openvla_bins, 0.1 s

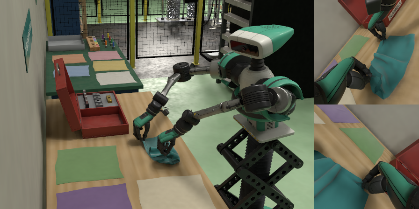R -77 171 1860, -3 91 41, -91 15 -39, 0, tips 15 38 125, 17 50 125, 6 49 125, -10 43 56, -22 42 51. L 42 218 1702, -1 91 42, 98 9 -17, 0, tips 16 -45 122, 25 -51 125, 5 -50 125, -10 -41 60, -22 -40 55. Base. Camera 951, 2 -91 -41

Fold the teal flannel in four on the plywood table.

128 128 128 128 128 128 0 128 128 128 128 128 128 128 128 128 128 128 128 128 128 128 128 128 128 128 128 128 0 128 128 128 129 127 129 128 128 128 128 128 128 128 128 128 128 128 128
